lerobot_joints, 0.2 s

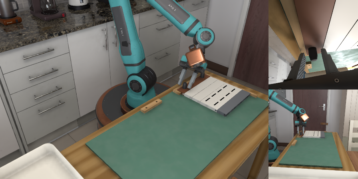R joints -64 -21 143 -43 70 116, 320 206 785, 54 -35 -76, 54 84 0, 38. Camera 1279 53 1377, -83 -7 -55, -7 100 -1
{"j1.pos": -64.0, "j2.pos": -21.2, "j3.pos": 143.4, "j4.pos": -43.0, "j5.pos": 69.9, "j6.pos": 116.3, "grip.pos": 34}

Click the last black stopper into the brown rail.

{"j1.pos": -65.6, "j2.pos": -22.0, "j3.pos": 142.0, "j4.pos": -42.0, "j5.pos": 72.5, "j6.pos": 115.8, "grip.pos": 34}
